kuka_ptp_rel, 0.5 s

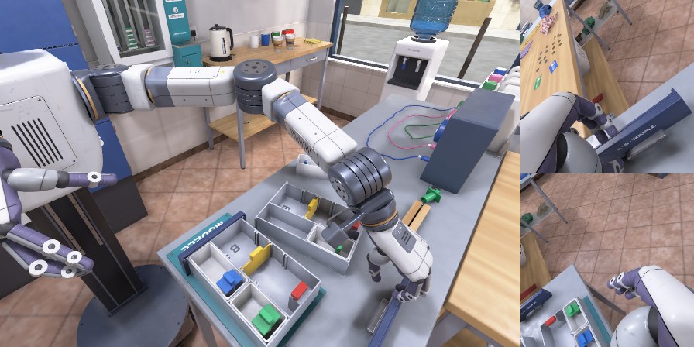R joints 113 23 -87 133 -114 90 3, 433 44 1171, 40 73 -56, 67 -65 -36, 96, tips 15 -12 123, 21 106 124, 4 106 125, -13 107 122, -28 104 102. L joints 94 43 -103 62 76 -50 29, 744 365 980, 0 8 -100, -100 -4 0, 24, tips 15 -27 124, 24 -67 125, 6 -66 125, -10 -40 66, -22 -39 60. Torso joints 703. Base. Camera 744 38 1424, -55 56 -62, 71 70 -1

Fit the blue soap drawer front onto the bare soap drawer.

R: PTP_REL {A1 0.02, A2 -0.07, A3 0.00, A4 -0.02, A5 0.01, A6 0.03, A7 0.04}
L: PTP_REL {A1 -3.26, A2 -5.17, A3 3.80, A4 -10.95, A5 6.92, A6 1.36, A7 -8.72}
L: GRIP(24.5)
